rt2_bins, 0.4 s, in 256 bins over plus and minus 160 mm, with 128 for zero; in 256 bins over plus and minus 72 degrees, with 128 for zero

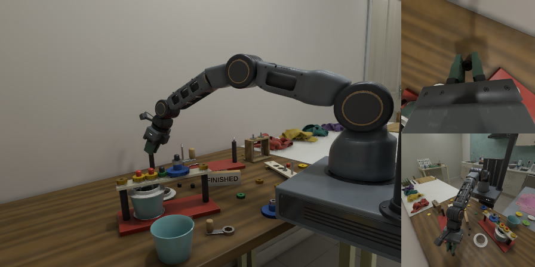R 758 147 118, 49 17 -86, 33 -94 0, 18. Base. Camera -107 691 365, 71 -68 -19, -70 -71 -6

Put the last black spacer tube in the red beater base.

0 96 89 181 128 128 127 223 128 128 128
